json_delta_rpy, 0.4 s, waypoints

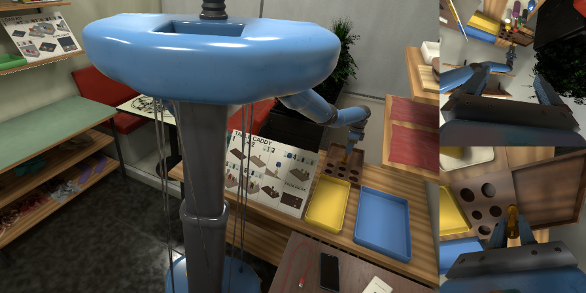R 491 -665 125, -1 -1 -100, 94 -34 -1, 27. L 510 -86 437, -3 -85 -53, 100 -4 0, 94. Base. Camera -759 -139 915, 82 12 -56, 16 -99 2

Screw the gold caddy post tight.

{"right": {"position": {"x": 0.0, "y": 2.1, "z": -4.4}, "rotation": {"roll": 0.3, "pitch": -0.3, "yaw": -22.6}, "grip": 0.00}, "left": {"position": {"x": 0.9, "y": -0.4, "z": -0.4}}, "base": {"forward": 0.1, "left": 0.0, "turn_left": 0.0}}
